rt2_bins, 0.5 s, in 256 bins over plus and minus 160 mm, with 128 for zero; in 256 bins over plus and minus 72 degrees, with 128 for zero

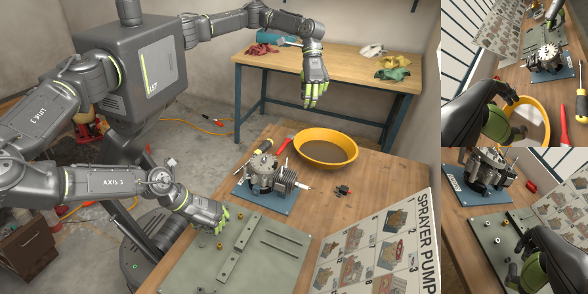R 380 -230 849, 6 3 -100, 88 46 7, 9, tips 17 30 106, 18 64 108, 6 44 74, -9 40 66, -22 39 60. L 490 250 1031, 1 -1 -100, -46 89 -1, 46, tips 15 -16 124, 24 -77 125, 7 -78 125, -10 -40 66, -21 -39 59. Base. Camera 627 -635 1476, -37 71 -60, 89 45 -2

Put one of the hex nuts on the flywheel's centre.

0 129 128 128 128 128 128 230 128 128 128 128 128 128 128 128 128 128 128 128 128 128 128 128 128 128 128 128 128 132 128 128 128 128 128 128 128 128 128 128 128 128 128 128 128 128 128 128
